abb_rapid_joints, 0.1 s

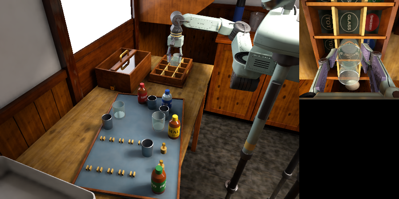R joints 73 105 -75 106 -71 100 -65, 660 -134 83, 0 0 -100, 98 21 0, 54. Torso joints 584. Base. Camera 120 952 665, 45 -67 -59, -83 -55 -1
MoveAbsJ [73.0,105.0,-74.5,106.3,-70.9,100.2,-65.0], vmax, fine, tool0;
g_MoveTo 54.5;
Set_torso [584.0];
Set_base [0.0,0.0,0.0];

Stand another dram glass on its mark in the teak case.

MoveAbsJ [73.2,104.5,-75.0,106.9,-71.5,99.7,-64.9], vmax, fine, tool0;
g_MoveTo 49.9;
Set_base [0.1,-0.1,0.0];
